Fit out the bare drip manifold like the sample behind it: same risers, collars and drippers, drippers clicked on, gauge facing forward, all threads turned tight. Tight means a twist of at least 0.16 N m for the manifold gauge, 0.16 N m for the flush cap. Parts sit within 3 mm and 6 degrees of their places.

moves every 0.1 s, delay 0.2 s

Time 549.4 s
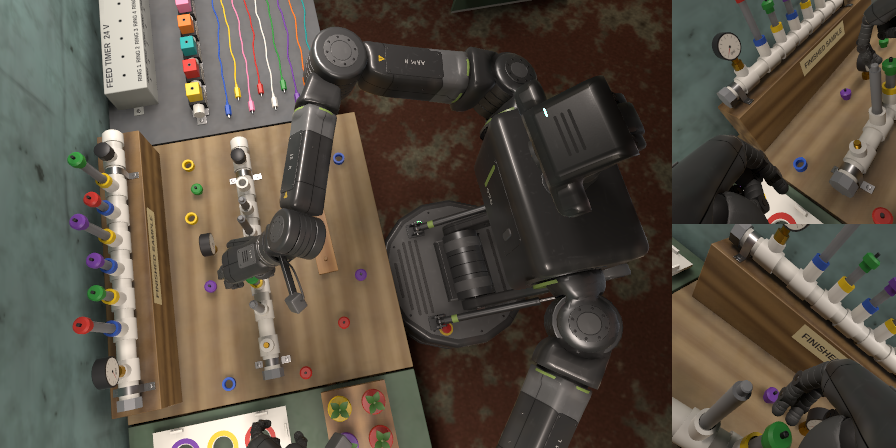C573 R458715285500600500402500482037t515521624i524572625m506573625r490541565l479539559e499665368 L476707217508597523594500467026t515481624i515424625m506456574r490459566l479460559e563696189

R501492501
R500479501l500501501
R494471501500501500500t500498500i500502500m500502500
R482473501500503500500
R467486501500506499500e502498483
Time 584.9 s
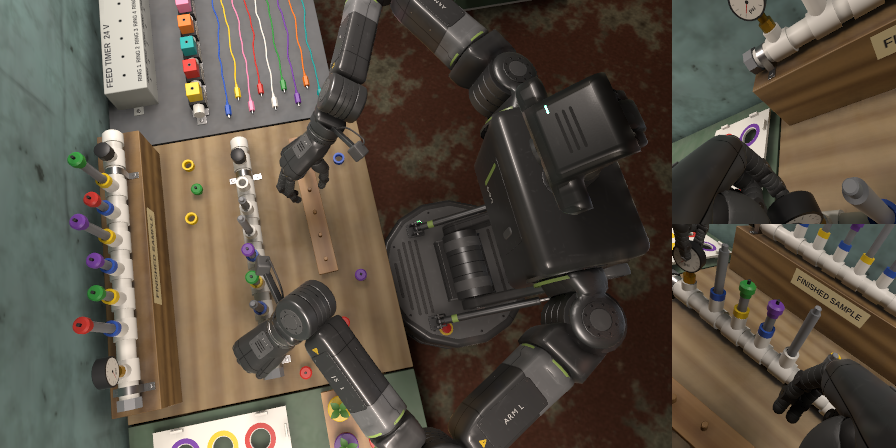C573 R485720332511597477410500457042t515518624i524575625m506575625r490540566l479539559e522677430 L464718253500600500584500554006t516469624i515438625m507456567r490460559l479460554e537683208

L501499500500521500500m500499498r499499499
L501498500500521501500
L501499501501521501500
L501499501501518500500t498474490m500499499r500499499l500499499
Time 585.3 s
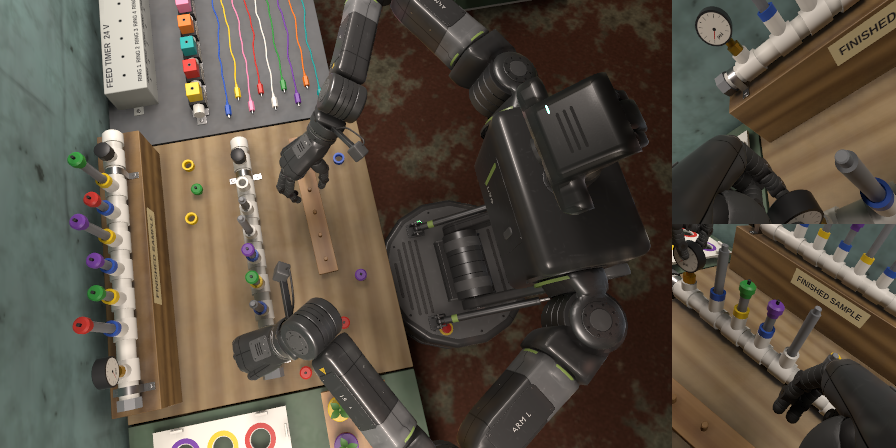C573 R485720332511597477410500457042t515518624i524575625m506575625r490540566l479539559e522677430 L464718253500600500596500529007t518469624i515438625m507456564r490459557l478459551e542683203

L501498501500513500500
L500498501500510500500
L501499502500508500500
L501499502501507500500
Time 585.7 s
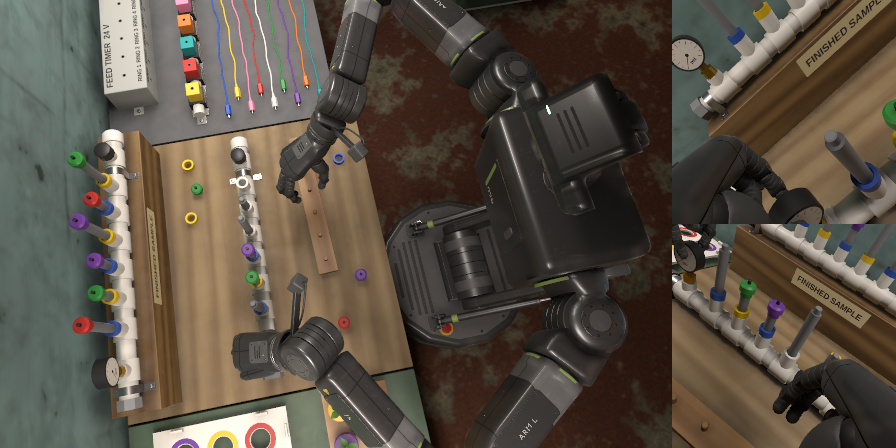C573 R485720332511597478410500457042t515518624i524575625m506575625r490540566l479539559e522677430 L464718253500600500600500505007t520468624i515438625m507455563r490458556l478458551e545685200

L501499502500507500500t495474490r500499500
L501498502500506500500
hold
hold
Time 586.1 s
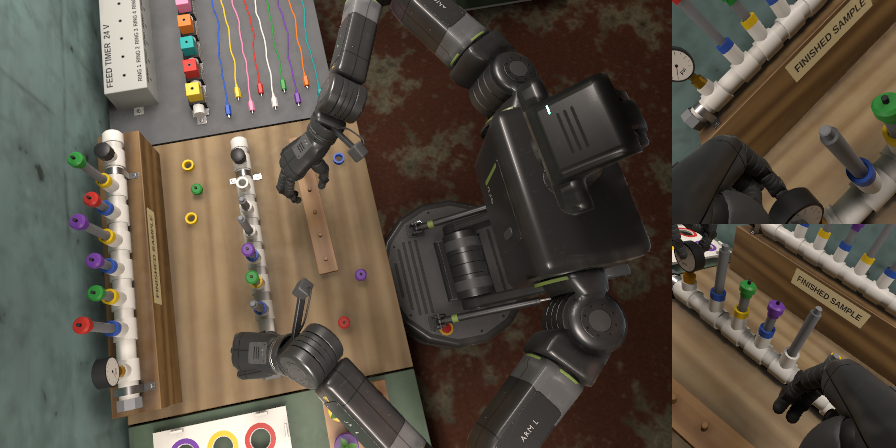C573 R485720332511597478410500457042t515518624i524575625m506575625r490540566l479539559e522677430 L464718253500600500600500497007t520468624i515438625m507455563r490458556l478458550e546685199

hold
Ri500501500 Lt493474489i505528487
Rt499494501i498508501m499491495
Rt500483501i496519501m499479482
Rt500475500i494525499m499471463
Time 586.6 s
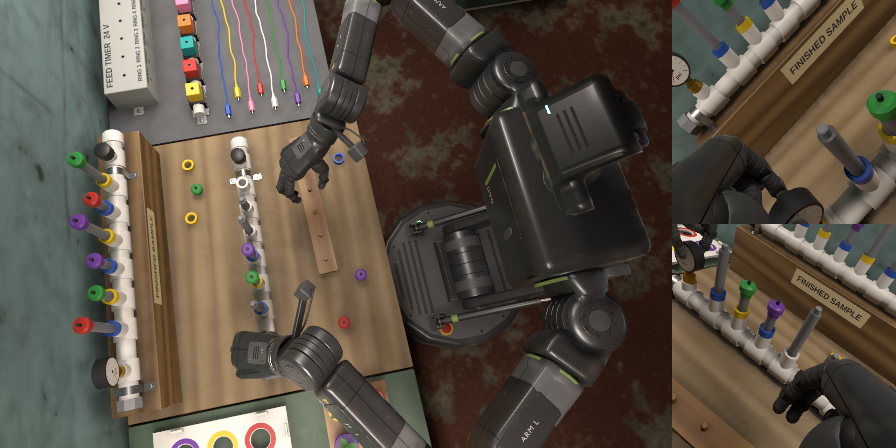C573 R485720332511597478410500457042t515518624i524576625m506575625r490540566l479539559e522677430 L464718253500600500600500494007t520468624i515438625m507455563r490457556l478458550e546685199

Rt500476498i493521497m501479459
Rm501491471
Rm501499488
Rm500500495 Lt492474489
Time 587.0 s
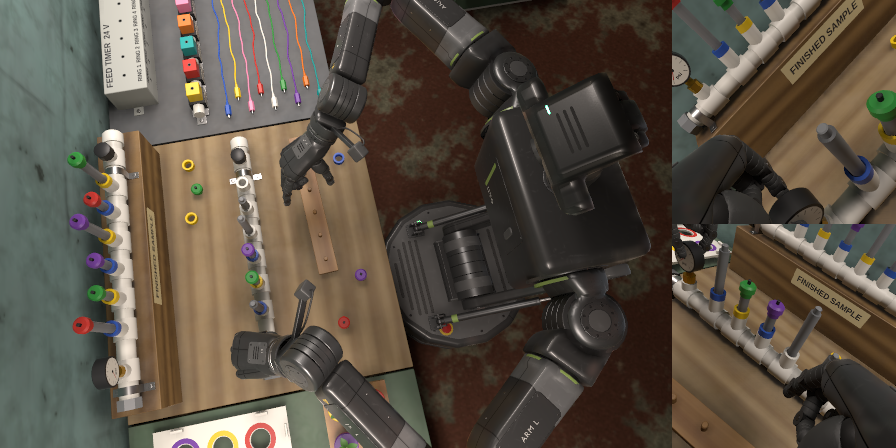C573 R485720332511597478410500457064t515494625i518602625m505545589r490540566l479539559e522677430 L464718253500600500600500494007t519468624i516438625m507455563r490457556l478458550e546685199

hold
R502496503t500509501i500496501 Lt495485495i502517494
R506490509499500500500t500515502i500490502 Lt500499500i500502500
R511487520497500499500t500515501i500489501 L501497501t500501500i500499500
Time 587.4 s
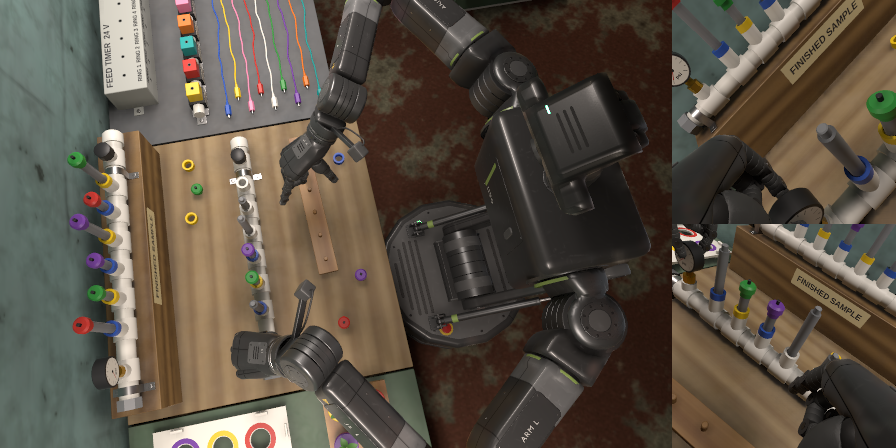C573 R485720332511597478410500457072t515488623i515606624m506544575r490540566l479539559e522677430 L464718253500600500600500494007t519468624i516438625m507455563r490457556l478458550e546685199

R518489533495500498500t500512500i500487500 Lt501501500i501498500
R523494544493500497500t500510500i500489500 Lt501501500
R527499549492500496500t500512500i500488500 Lt500502500i500498500
R526509547492500496500t500511500i500487500 Lt498508500i500492500m500501504r500501502l500501501
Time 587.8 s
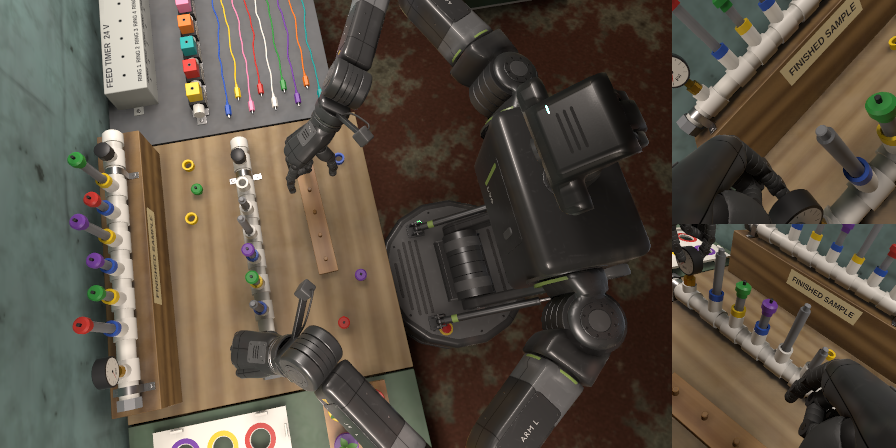C573 R489716340512596473409500458046t515506625i515590625m506544574r490540566l479539559e535679440 L464718253500600500600500494011t519471624i516435626m507455562r490457556l478458550e546685199

R523521541492500495500t500503500i500494500 Lt497507500i499492500m500501506r500500504l501502505
R518533532493499496500t500502500i500495500 Lt497505500i500495500m500500506r500501504l500502504
R512542522493499496500t500502500 Li499499500m500500506r500502506l501502506
R507543512495500497500 L500495500t498501500m500501505
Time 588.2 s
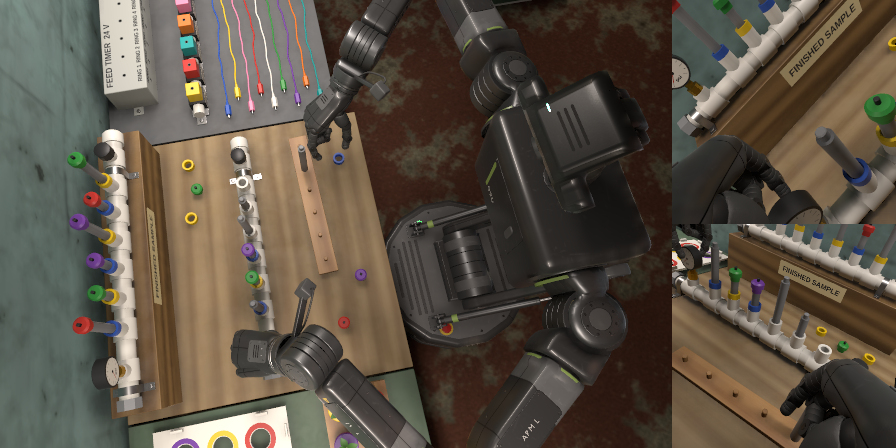C573 R499721357517591463409500458030t515516625i515578625m506544574r490540566l479539559e559684451 L464717254500600500600500494021t517478624i515428626m507456567r490458559l478460553e546685199

R503536505497500498500t501507499i501492499m500500499 L501484500m500501504r500500503l501500504
R502523501498500499500t500501500i500499500m501500500 L501475500500496500500r500500502l500500502
R501511500m500500501 L503475500500487500500m499500502r500500502e495482505
Rm500500501 L505480502500478500500
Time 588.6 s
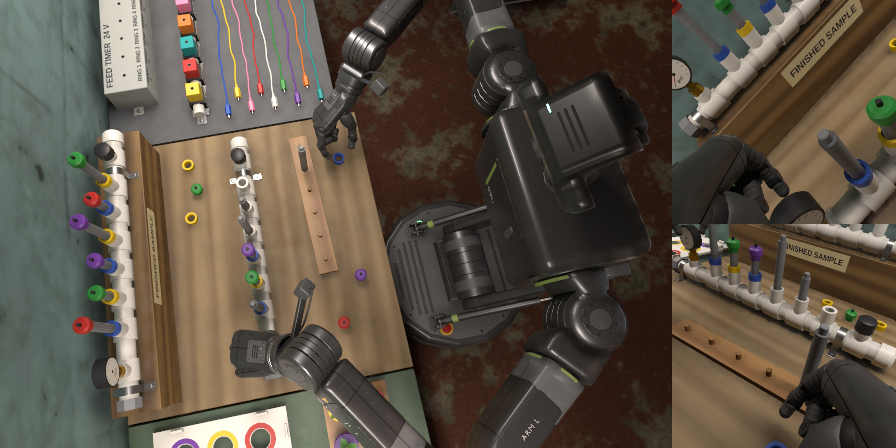C573 R501735361520588458410500457025t515519624i515574625m506544574r490540566l479539559e564685452 L464716254500600500600500494022t515479624i515427626m507456573r490459564l479461558e546684200

L507486505500471500500m500500501
L508491508500470500500t500502500i500498500
L510495509500474500500
L510497508500482500500
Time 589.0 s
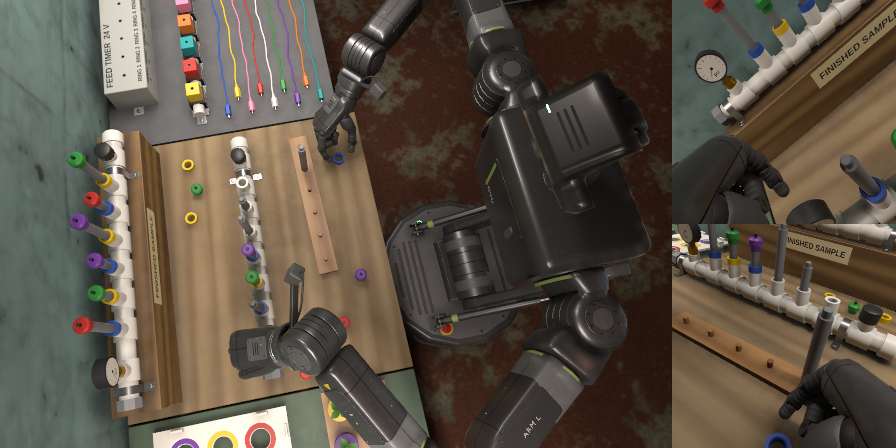C573 R501738361521588457410500457025t515519625i515575625m506544575r490540566l479539559e564685452 L465708254500600500598500518022t515479624i515427626m506457574r490459566l478461559e543678202

L508498505500491500500
hold
hold
L501499499500500500500
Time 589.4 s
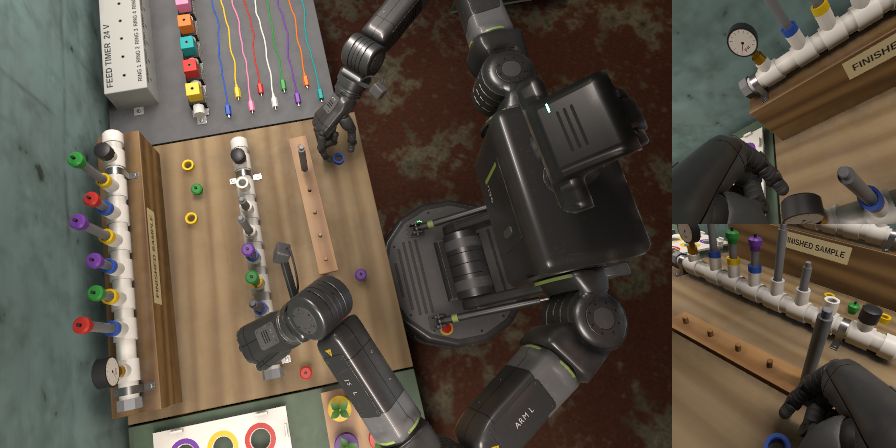C573 R501738362521588457410500457025t515519625i515575625m506544575r490540566l479539559e564685452 L468707258500600500590500543024t515480624i515425626m507457574r490459566l478461559e539676207

Rt500502500i500498500
R500506500t500506499i500496499m500500499
R498514500t500503500i500499500
R498516500t500505500i500496500
R500512500t500504500
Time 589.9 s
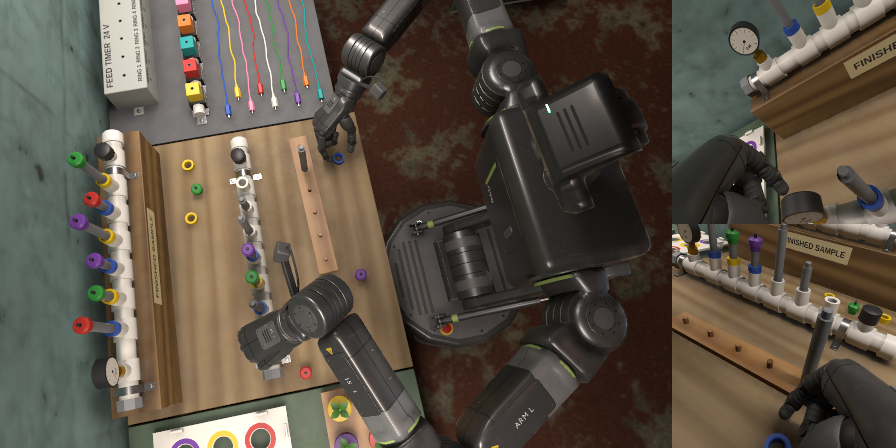C573 R501739362521588457410500457021t515522624i515572625m506544574r490540566l479539559e564685452 L469707258500600500590500544024t515480624i515425626m507457574r490459566l478461559e539676207

R501505500t500504500i500496500m500500501
Rt500504500i500496500
R501499499t500504500i500496500 L501499499
Rt500504500i500496500
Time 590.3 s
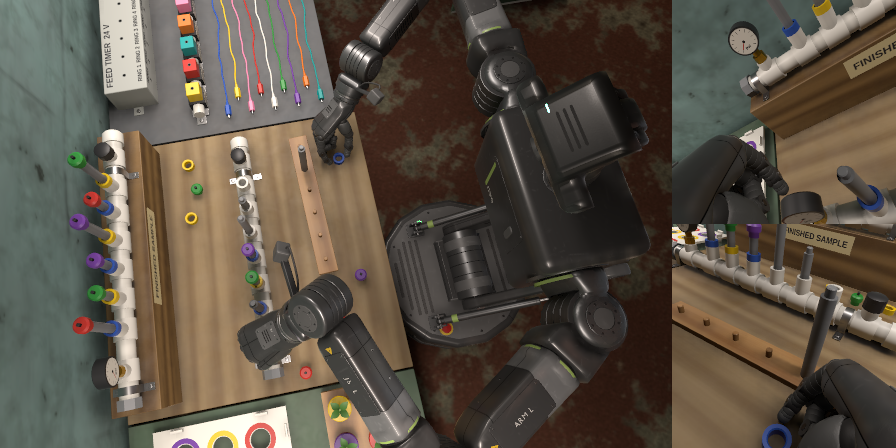C573 R500744362521588457410500457016t515526624i516570625m506543574r490540566l479539559e563686451 L468707258500600500590500543024t515480624i515425626m507457574r490459566l478461559e539676207

R501499499t499500500i500498500
Rt500504499i500496499m500500499
Rt500508498i500492498m500500497r500501498l500500498
R500494500t501512497i501489497r500500497
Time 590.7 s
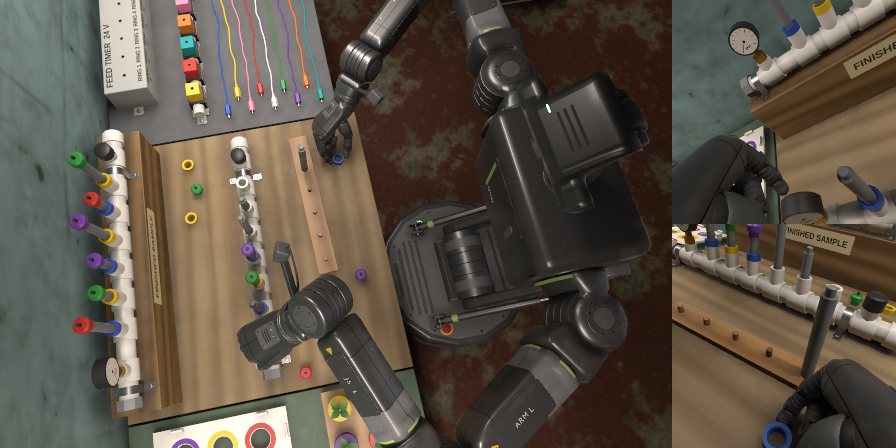C573 R500744362521588457410500457012t515528625i516567626m506543575r490540566l479539559e563686451 L468707258500600500590500543024t515480624i515425626m507457574r490459566l478461559e539676207

R497484500500501501500t500508498i501493498m500500497r500500497l501500497
R488473501500502501500t500504499i501497499m500500497r500500497
R474467503500503500500m500500497r500500497l500500498
R461467505500504500500m500500497l500500498
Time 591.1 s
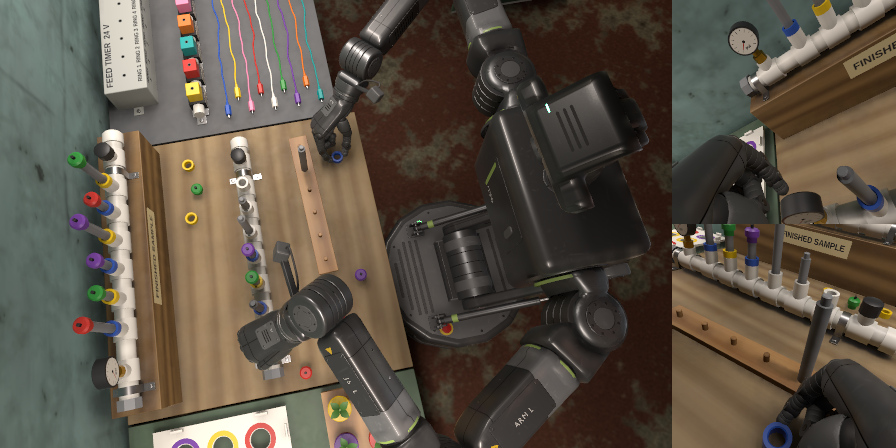C573 R499741362520588457409500458010t515529624i515566625m506544571r490540563l479539557e563685451 L468707258500600500590500543024t515480624i515425626m507457574r490459566l478461559e539676207

R452472505500505500500m500500497r500501498
R448476504500505500500
R447479502500506500500l500501499e462494487
R448479496501506500500
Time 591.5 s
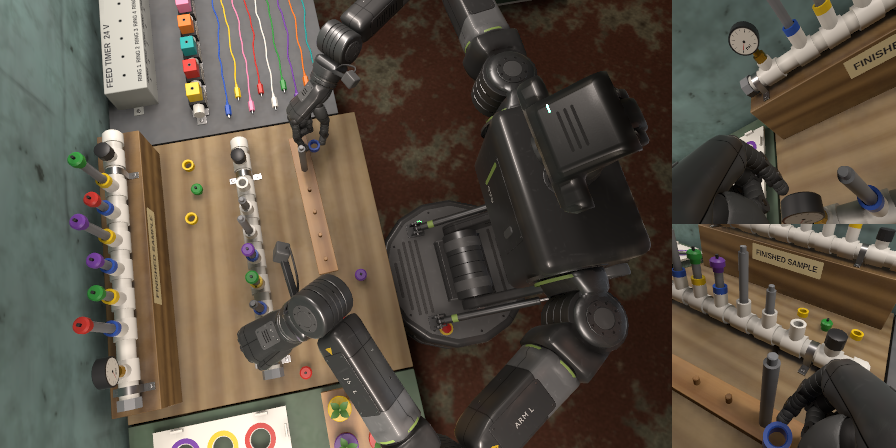C573 R484729364518588455407500463011t515529624i516567625m507544567r490541560l479539555e556685450 L468707258500600500590500543024t515480624i515425626m507457574r490459566l478461559e539676207

R451479486501507500500t500505499i500494499r499501499
R457479474500506500500t500506498i500493498m500501499
R465479463500506501500t501507498i501492498m500501498r500501498l500501498
R473479454500506501500t501509498i501491498m500501498r500501498
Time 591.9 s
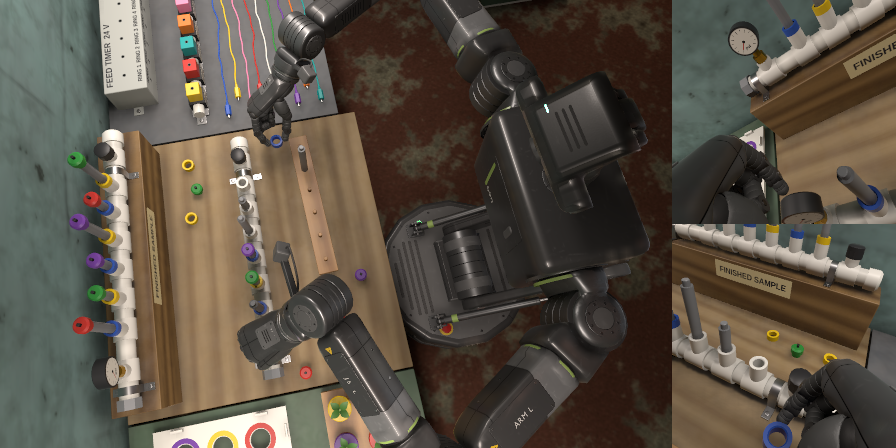C573 R464722362515588455405501470011t515529624i515566625m507544566r490541559l479540554e541683444 L468707258500600500590500543024t515480624i515425626m507457574r490459566l478461559e539677207

R481480448500506501500t501508498i501493498m500500498r500501498e462485469
R486481447500506501500t500504499i500497499m500500499
R488483448501505501500m500500501r500500501l500500501
R491489454500504500500m500500502
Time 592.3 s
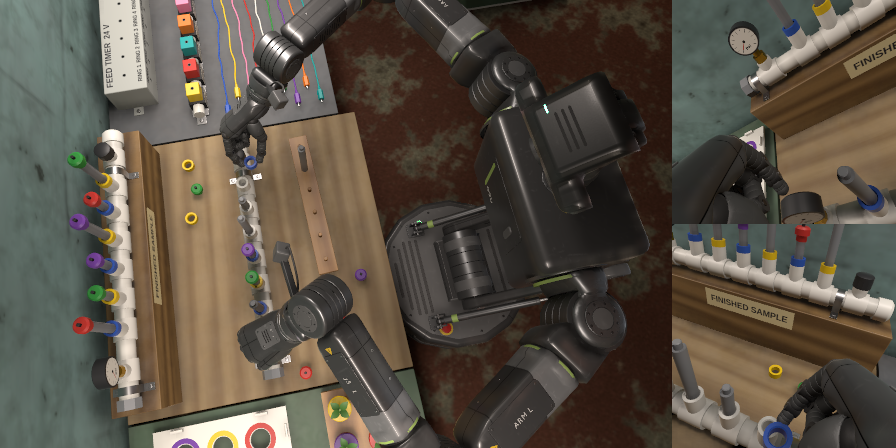C573 R453715344511588453403501477011t515529624i515566625m507545564r490542557l478541552e526679433 L468707258500600500590500544024t515480624i515425626m507457574r490459566l478461559e539676207

R493498466l501499501
R497505480500502500500
R499504492500501501500
hold
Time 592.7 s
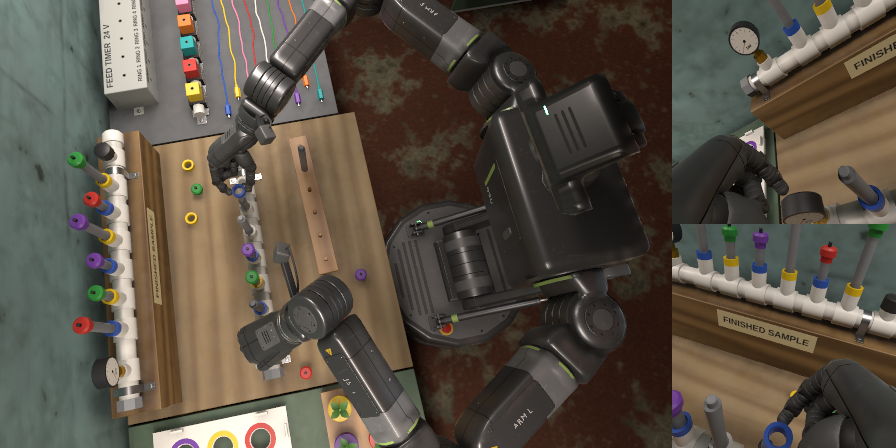C573 R449712329510588453402501481011t515529624i515567625m507544565r490542558l478541553e515675422 L468707257500600500590500543024t515480624i515425626m507457574r490459566l478461559e539676207

hold
hold
R503499499
R504500498i501495499m500500501r500499501l500500501
R504503498
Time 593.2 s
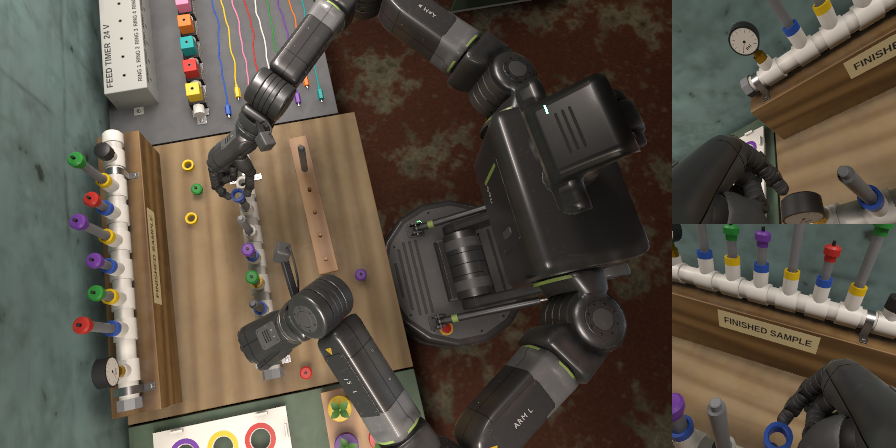C573 R449713327509588453402500482011t515529624i515567625m507544566r490542558l479541553e514675420 L468707258500600500590500543024t515480624i515425626m507457574r490459566l478461559e539676207

R503508499
R502512500
R501516500e499504499
R501521500e499504499
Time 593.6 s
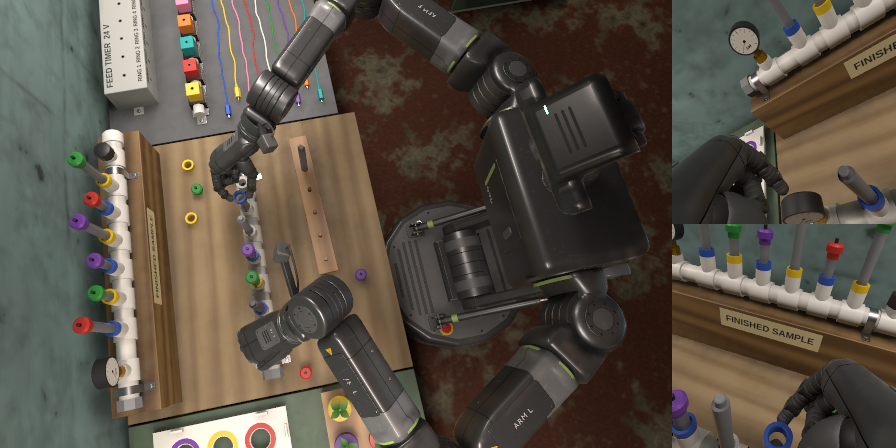C573 R450715327509588453402500482011t515529624i515567625m507544566r490541559l479540554e514676421 L468707257500600500590500543024t515480624i515425626m507457574r490459566l478461559e539676207

R501526499e499508500
R502523499
R501516499
hold
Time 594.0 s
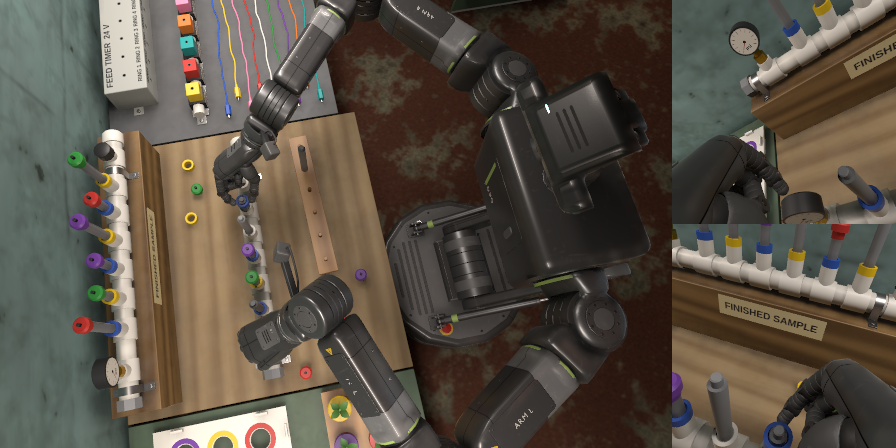C573 R450724327509588453402500482011t515529624i515567625m507544566r490541559l479540554e513679421 L468707258500600500590500543024t515480624i515425626m507457574r490459566l478461559e539677207

hold
hold
R501499500
hold
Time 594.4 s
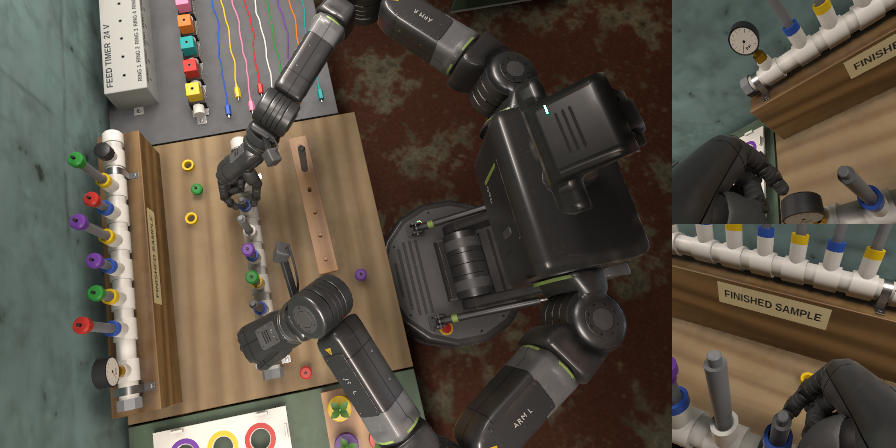C573 R450727327509588453402500482011t515529624i515567625m507544566r490541559l479540554e513680421 L468707258500600500590500543024t515480624i515425626m507457574r490459566l478461559e539676207

R501499500
hold
Rt500502500i500497500
R501499500t500501500i500499500
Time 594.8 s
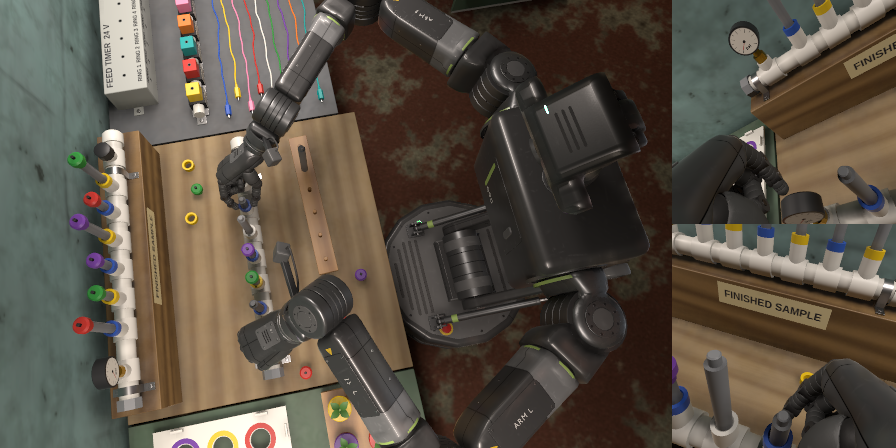C573 R450727327509588453402500482011t515529624i515567625m507544566r490541559l479540554e513680421 L468707258500600500590500543024t515480624i515425626m507457574r490459566l478461559e539676207

R501500500t500499500i500501500
Rt500499500i500502500
Rt500498500i500502500
Rt500497500i500503500
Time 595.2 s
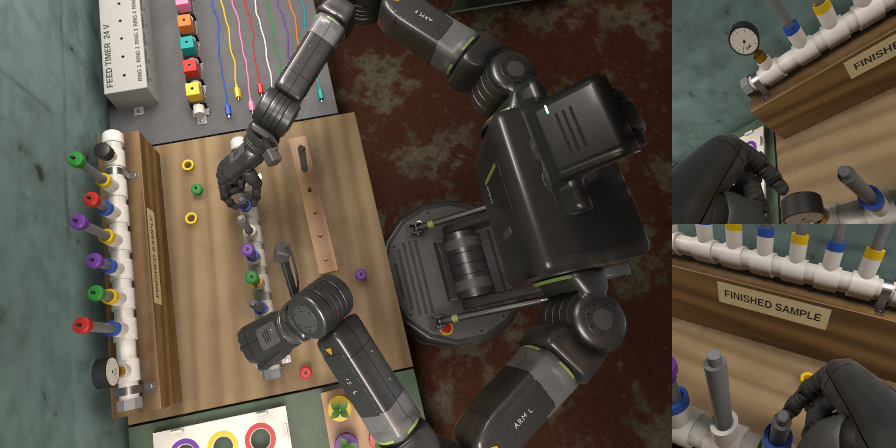C573 R450727327509588453402500482013t515528624i515568625m507544566r490541559l479540554e513680421 L468707258500600500590500543024t515480624i515425626m507457574r490459566l478461559e539676207

Rt500494500i500504500m500500502r500500502l500500501
Rt500494500i500503500m500499505l500499503
R501490503500501500500m500499505l500499504
R500478507500502500500m500500505r500500502l501499503
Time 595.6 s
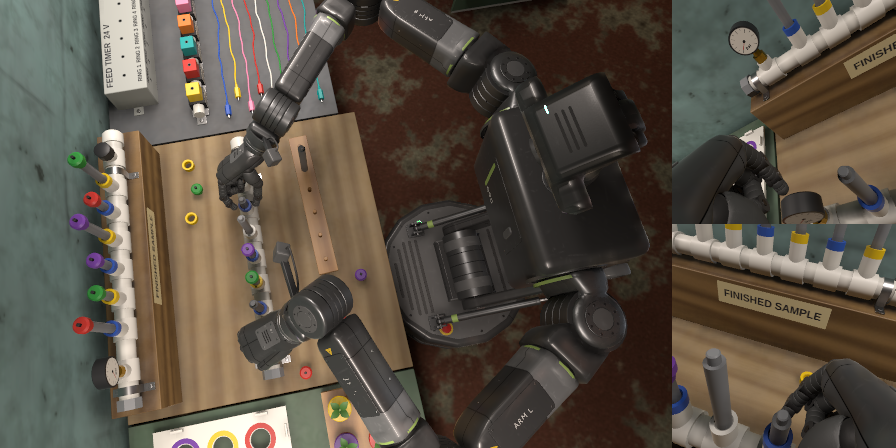C573 R450727327509588453402500482019t515524624i515572625m507544568r490541560l478540555e513680421 L468707258500600500590500543024t515480624i515425626m507457574r490459566l478461559e539676207

R498464509500506500500t500497500i500503500r500500502l501499502
R497459507500512500500r500500502l500500502
R490468510500517500500r500500502l500500501
R480485516500519500500r500500502l500500501e498489495
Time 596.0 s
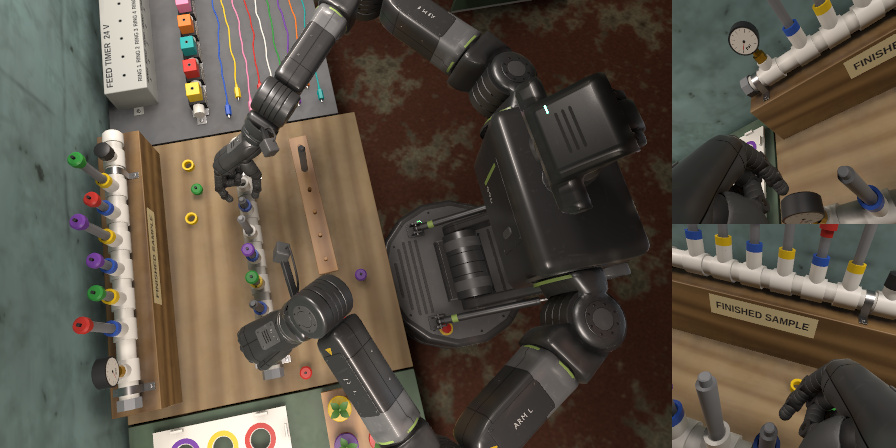C573 R449719329506588453401500487024t515520624i515574625m507544573r490541563l479539558e515678422 L468707258500600500590500543024t515480624i515425626m507457574r490459566l478461559e539676207

R473503521501520500500
R472511522500521500500r500499501
R474516521500522500500r500499501
R475517520500523500500
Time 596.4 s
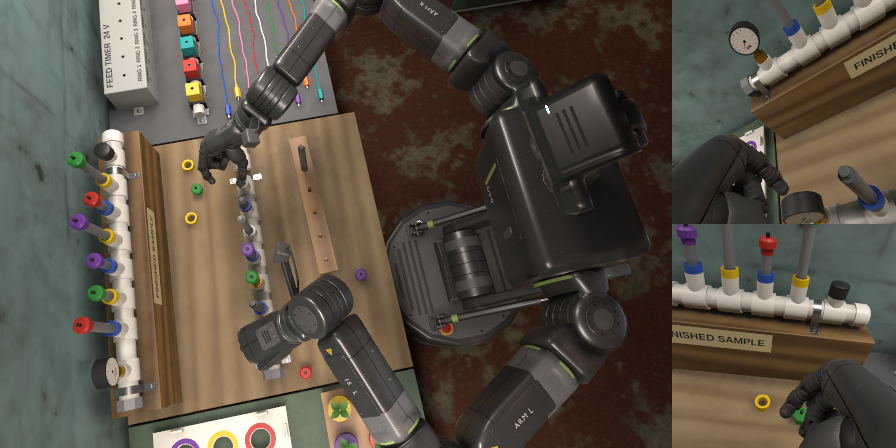C573 R441714336494588453401500512026t514519624i515575625m507544574r490541565l479539560e514673421 L468707257500600500590500543024t515480624i515425626m507457574r490459566l478461559e539676207

R476517519501523500500
R476518518501522500500
R475518520500522500500
R474519520500522500500e489505483
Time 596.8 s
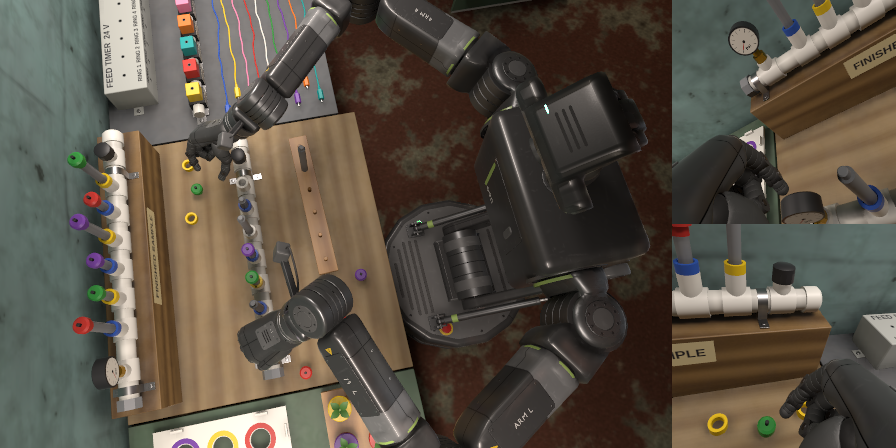C573 R429722345480588457410501544026t515518624i515575625m507544574r490540566l479539560e511676417 L468707258500600500590500543024t515480624i515425626m507457574r490459566l478461559e539676207

R471521522500522500500
R469523523501522501500
R474524520501518500500
R482524514501513500500
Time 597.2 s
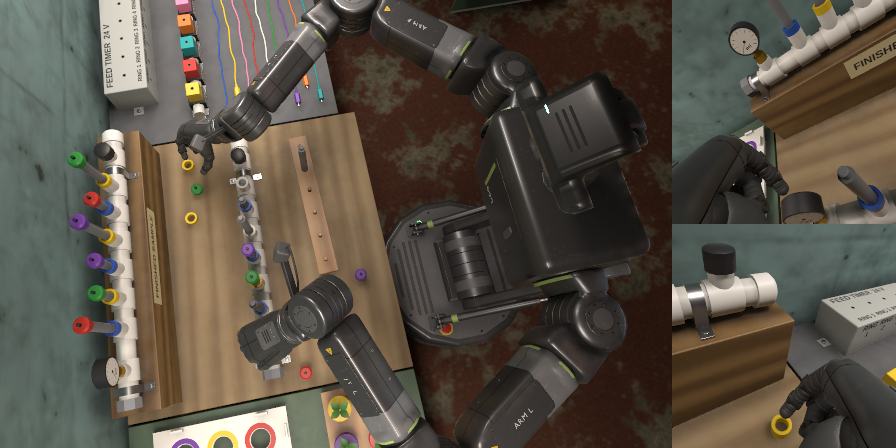C573 R418730353469588465427501568026t515518624i515575625m507544574r490540566l479539560e507679410 L468707258500600500590500543024t515480624i515425626m507457574r490459566l478461559e539676207

R490517507
R497508503500503501500
hold
hold
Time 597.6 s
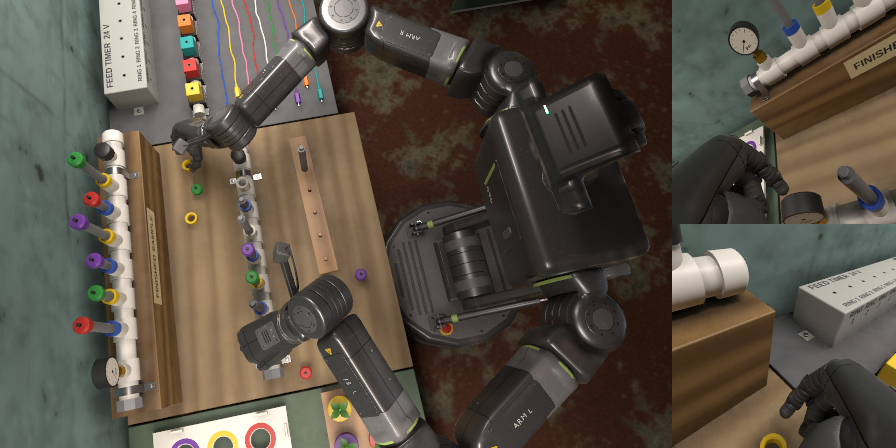C573 R412738357465589469435501576026t515518624i515575625m507544574r490540566l479539560e504683406 L468707258500600500590500543024t515480624i515425626m507457574r490459566l478461559e539676207

hold
R501508499t501502500i500497500
R500516499t501504500i501496500l500500499
R501518499t500502500i500499500l501500500
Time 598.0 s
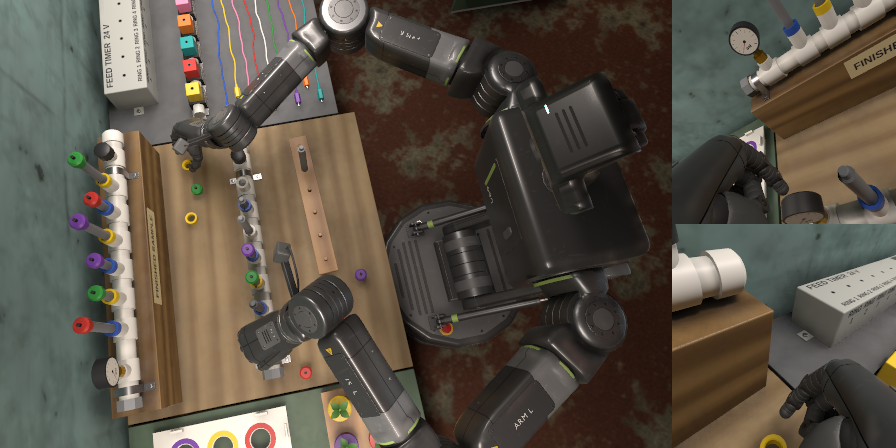C573 R412738357464588469436501577026t515519624i515575625m507544574r490540566l479539560e504683406 L468707258500600500590500543024t515480624i515425626m507457574r490459566l478461559e539676207

R501511500t500504500i500496500e498503496
R501504500t500504500
Ri500496500
R501499500t500504500i500496500
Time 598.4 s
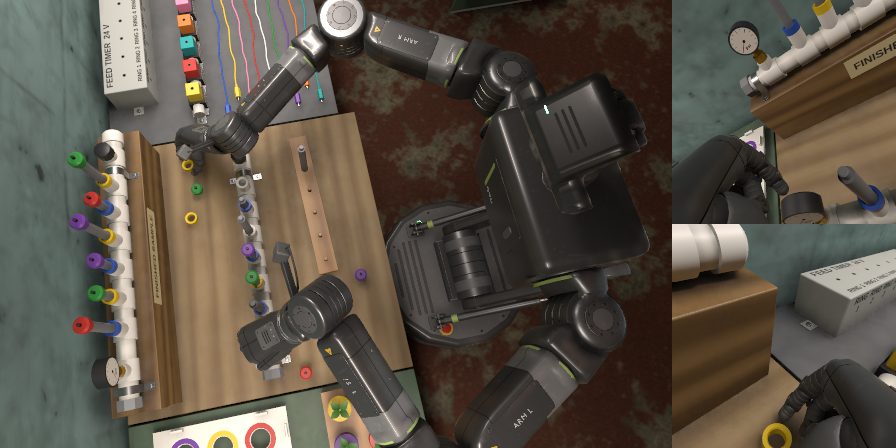C573 R412744357464588469436501577020t515522624i515571625m507544574r490540566l479539560e504686405 L468707258500600500590500543024t515480624i515425626m507457574r490459566l478461559e539676207

Rt500504500i500496500
Rt500504500i500496500
Rt500504500i500496500
Rt500501500i500499500
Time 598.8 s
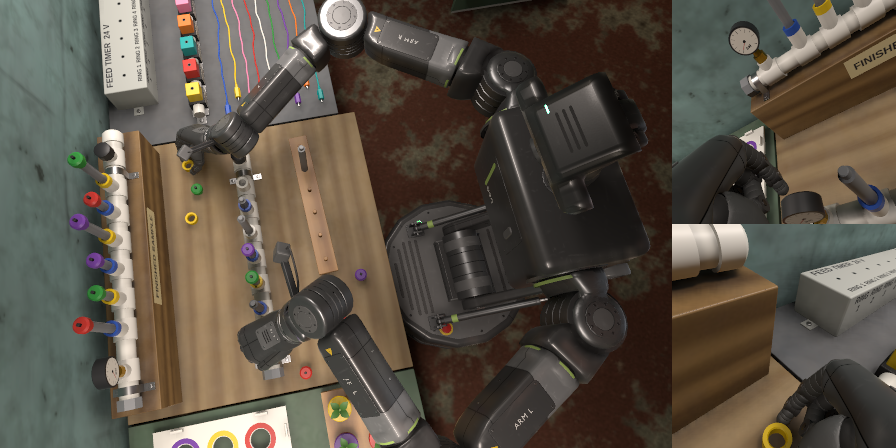C573 R412744357464588469436501576014t516526624i515567625m507544574r490540566l479539560e504685405 L468707257500600500590500543024t515480624i515425626m507457574r490459566l478461559e539676207

R502493500500498500500t500505499i501495499r500500499l500500499
R503482498500494500500t500509497i501491497m500500497r500500497l500500498
R508468492500487500500l500500497
R516459483500479500500t500505499i500495499m500500497r500500497
R523458475500472500500t500504499i500497499m500500497r500500497l500500497e511482519
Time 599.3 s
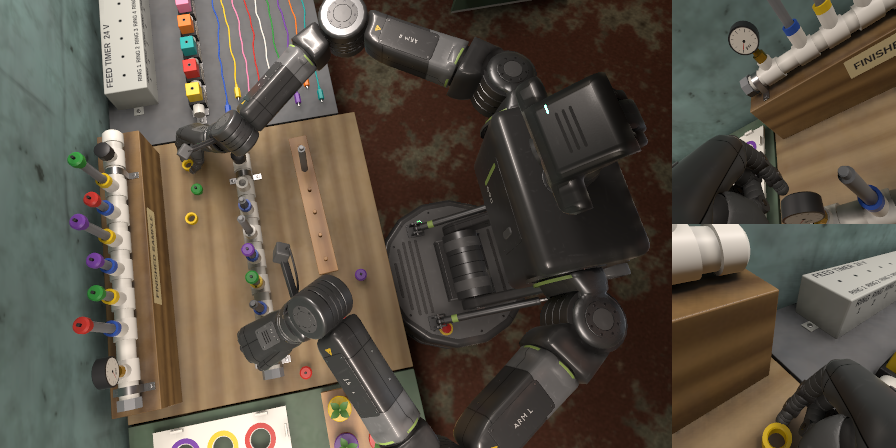C573 R412742357465588468433501575011t516528624i516565625m507544573r490540565l479539559e504685406 L468707257500600500590500543024t515480624i515425626m507457574r490459566l478461559e539676207

R526462471500468500500m500500497r500500497e511484518
R526468470500467500500i501496499m500500497r500501498l500501498e510488515
R526473471500467500500t501506499i501494499m500500497r500501498e508493512
R525474471499467500500t501507499i501493499m500500497l500501498e506494508
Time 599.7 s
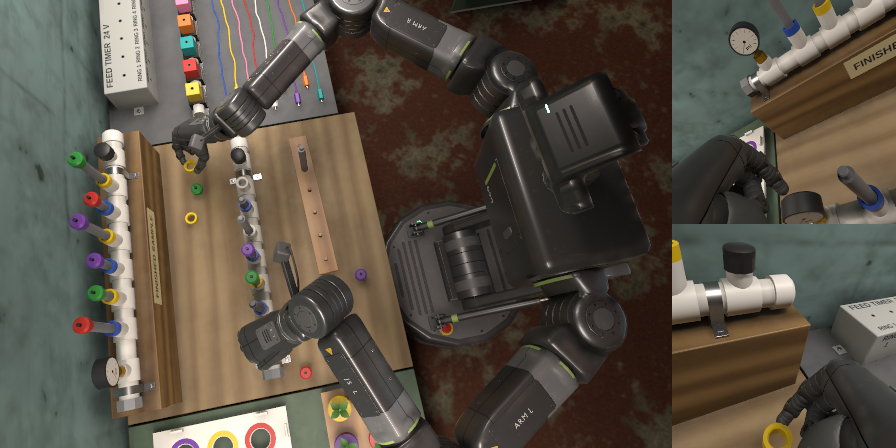C573 R420727348477588459413501549012t515528624i515565625m507544569r490540561l479539555e508678413 L468707258500600500590500543024t515480624i515425626m507457574r490459566l478461559e539676207

R525475472499466500500t501508498i501492498m500500497r499501498e503497504
R525474472499466501500t501509498i501491498r499501498l500501498e500496499
R525474471500467501500t501510497i501490497m500501498r500501498e497500495
R526474469500467500500r500501498l500501499e493500489
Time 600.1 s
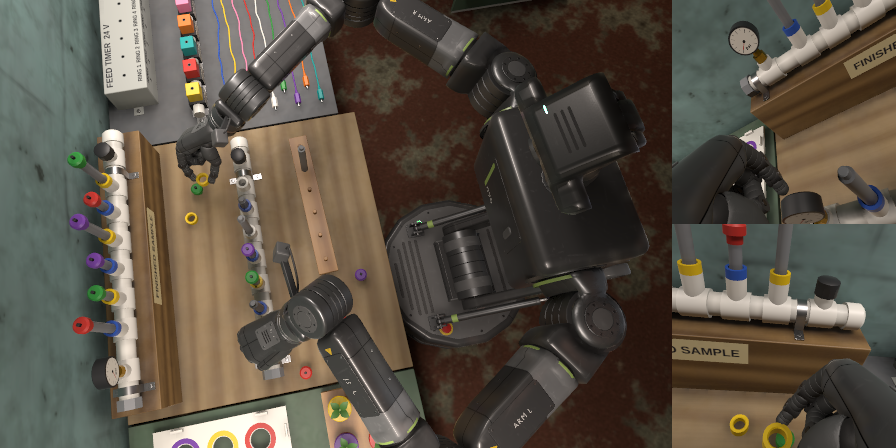C573 R430718337497588453400501508011t515528624i515565625m507544565r490541559l479540553e511676416 L468707258500600500590500543024t515480624i515425626m507457574r490459566l478461559e539676207

R528475467500467500500t500506498i501493498l500501499e490501484
R529472465500467500500t500505499i501495499
R531471464500470501500t500503499i500497499m500499501r500500501l501500501
R528479469500476500500m500499502r500500502
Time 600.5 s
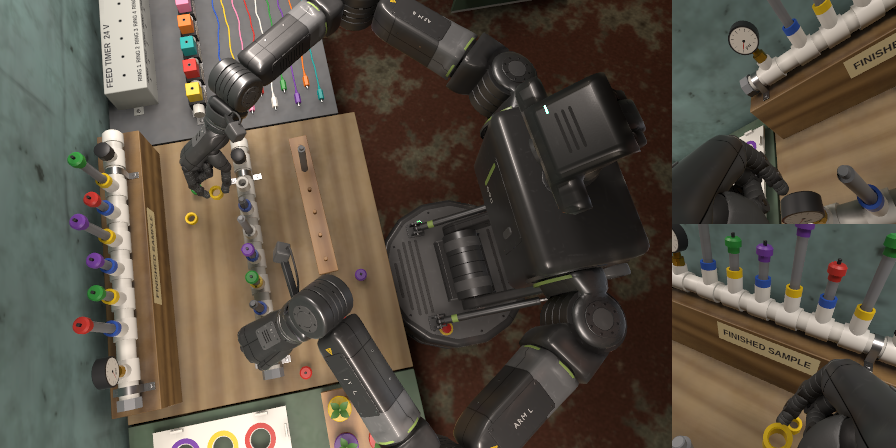C573 R441707324519588456408500460012t515528624i515565625m507545563r490542556l478542551e508675411 L468707258500600500590500543024t515480624i515425626m507457574r490459566l478461559e539676207

R521492477500485500500m500499503l501499502
R512501487500492500500i501496499
R506503494
hold
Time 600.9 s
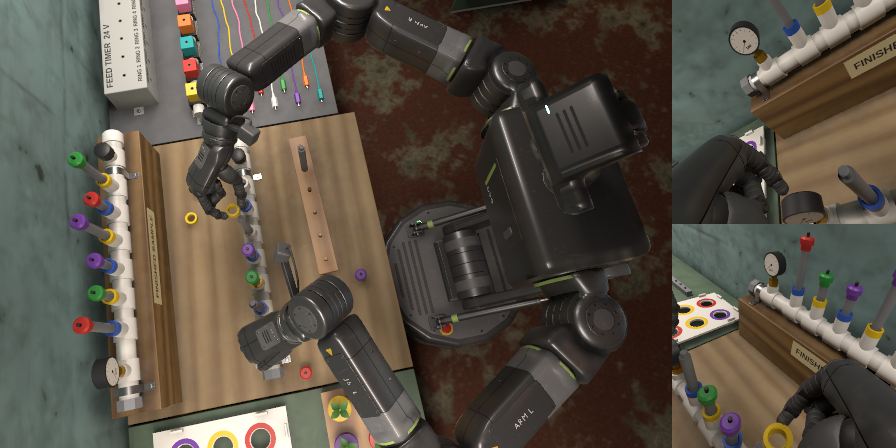C573 R451701314530588464423500436012t515528624i515566625m507544565r490542558l479541553e505675405 L468707257500600500590500543024t515480624i515425626m507457574r490459566l478461559e539676207

hold
hold
R503503501
R504508501
R504513501
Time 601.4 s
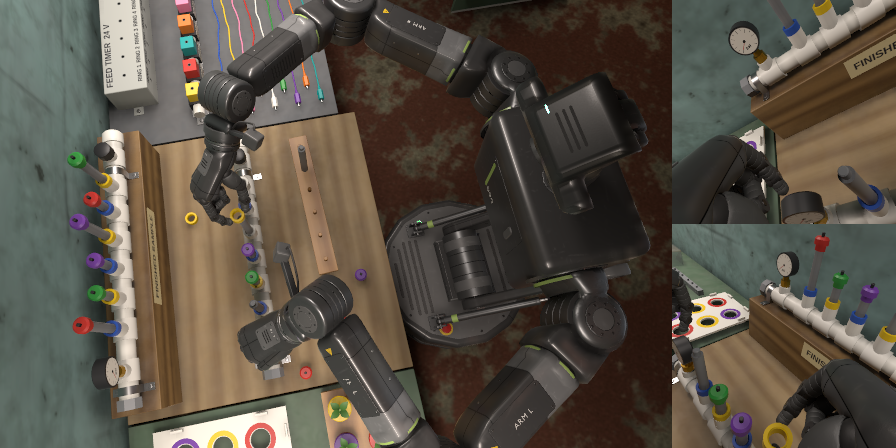C573 R452701313531588464424500435012t515528624i515565625m507544566r490542559l479541553e505675405 L468707257500600500590500543024t515480624i515425626m507457574r490459566l478461559e539676207

R502515500
R501521500
R501526500e500510502
R501530500
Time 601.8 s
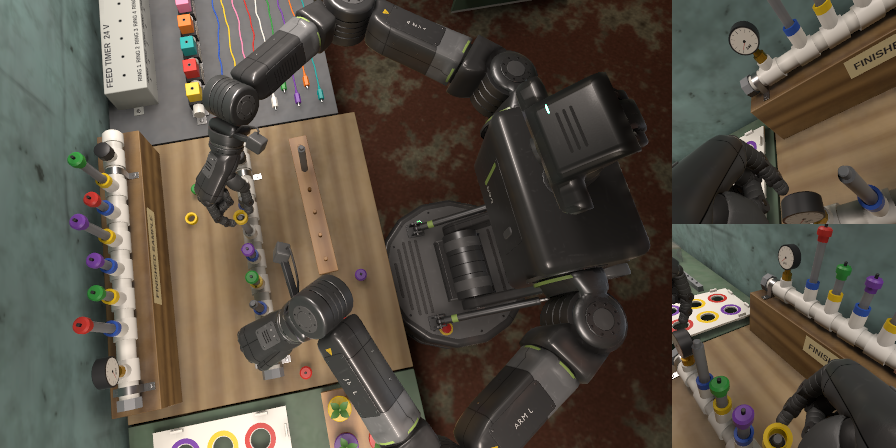C573 R452706313531588464424500435012t515528624i515565625m507544566r490542559l479541553e505677406 L468707257500600500590500543024t515480624i515425626m507457574r490459566l478461559e539676207

R501530500
R501529500
R501529500
R501522500
